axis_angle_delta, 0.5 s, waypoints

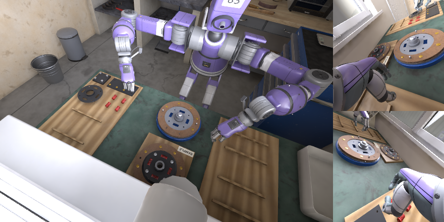R 445 -315 84, 0 0 -100, 83 56 0, 10, tips 17 29 106, 18 65 108, 6 43 74, -10 40 66. L 522 188 72, 0 0 -100, -69 72 0, 43, tips 14 -18 124, 23 -75 126, 6 -76 126, -10 -40 66. Base. Camera 960 51 730, -57 -17 -80, -39 92 7

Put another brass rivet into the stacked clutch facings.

right position: -1.4 -7.1 -4.7; rotation: -0.09 0.00 -1.00 2.5; gripper: 1.0; thumb: 0.0 0.0 0.0; index: 0.0 0.0 0.0; middle: 0.0 0.0 0.0; ring: 0.0 0.0 -0.1
left position: 0.0 0.0 0.1; rotation: 0.87 -0.48 0.03 0.1; gripper: 4.3; thumb: 0.0 0.0 0.0; index: 0.0 -0.1 0.0; ring: 0.0 0.0 0.0
base: 0.0 0.0 0.0
